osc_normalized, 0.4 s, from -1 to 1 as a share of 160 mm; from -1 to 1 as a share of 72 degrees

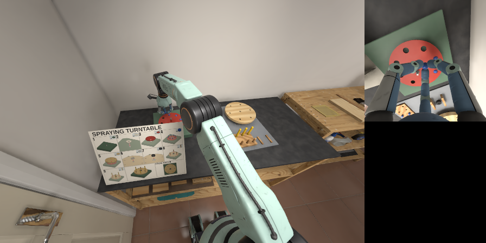R 660 228 123, 12 4 -99, 66 -75 5, 10, tips 0 -13 145, 11 7 146, -12 7 146. Base. Camera 51 199 692, 66 -10 -74, -14 -99 0

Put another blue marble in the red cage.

[0.035, 0.091, 0.001, 0.001, -0.005, 0.009, 1.00, 0.000, 0.000, 0.000, 0.000, 0.000, 0.000, 0.000, 0.000, 0.000, 0.000, 0.000, 0.000]
